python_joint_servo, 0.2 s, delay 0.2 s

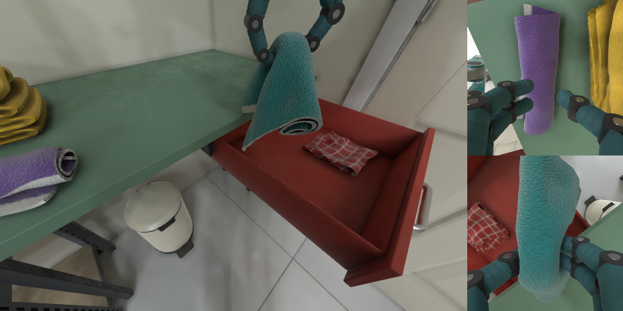R joints 109 63 -97 114 103 -75 -7, 405 -170 982, -1 -5 -100, 23 97 -5, 24, tips 0 -24 145, 12 17 146, -12 17 147. L joints 119 89 -112 127 99 -68 -116, 374 297 998, 10 2 -100, 98 15 10, 25, tips 0 22 145, 12 -20 146, -12 -20 147. Torso joints 483. Base. Head -18 45. Camera 186 -25 1040, 67 -22 -71, -31 -95 0
right.servo_j([1.903, 1.102, -1.692, 1.996, 1.799, -1.307, -0.130])
right.gripper.move(0.024)
right.move_thumb(0.000, -0.024, 0.145)
right.move_index(0.012, 0.017, 0.146)
right.move_middle(-0.012, 0.017, 0.147)
left.servo_j([2.075, 1.559, -1.958, 2.216, 1.720, -1.190, -2.016])
left.gripper.move(0.025)
left.move_thumb(0.000, 0.022, 0.145)
left.move_index(0.012, -0.020, 0.146)
left.move_middle(-0.012, -0.020, 0.147)
torso.move(0.483)
base.move(0.000, 0.000, 0.000)
head.move(-0.316, 0.785)

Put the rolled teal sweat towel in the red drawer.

right.servo_j([1.891, 1.192, -1.718, 2.079, 1.762, -1.290, -0.353])
right.gripper.move(0.023)
right.move_index(0.012, 0.016, 0.146)
right.move_middle(-0.012, 0.016, 0.147)
left.servo_j([2.072, 1.556, -1.959, 2.215, 1.719, -1.189, -2.016])
left.gripper.move(0.024)
left.move_thumb(0.000, 0.021, 0.145)
left.move_middle(-0.012, -0.021, 0.146)
base.move(0.000, 0.000, 0.001)
